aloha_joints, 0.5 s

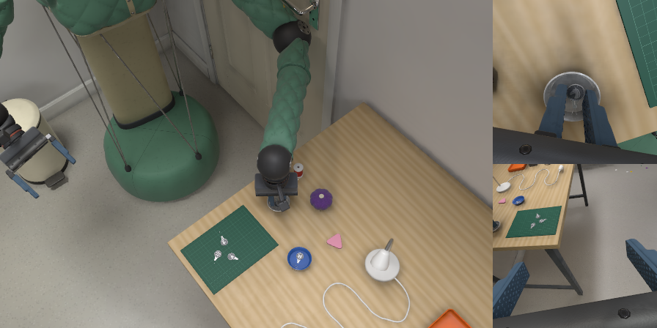R joints 1 36 10 138 -133 74 5, 640 -347 256, 79 33 -51, 37 -93 -3, 110. L joints 49 24 -49 81 -131 102 10, 880 149 29, 0 0 -100, -49 -87 -1, 19. Torso joints 724. Camera 1488 -155 1347, -49 19 -85, 47 88 -8
[0.863, 0.423, -0.851, 1.422, -2.283, 1.774, 0.167, 0.18, 0.025, 0.621, 0.182, 2.409, -2.318, 1.297, 0.091, 1.00, 0.724]

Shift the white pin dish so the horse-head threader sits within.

[0.858, 0.423, -0.858, 1.413, -2.288, 1.756, 0.164, 0.16, 0.023, 0.620, 0.182, 2.410, -2.318, 1.295, 0.090, 1.00, 0.725]
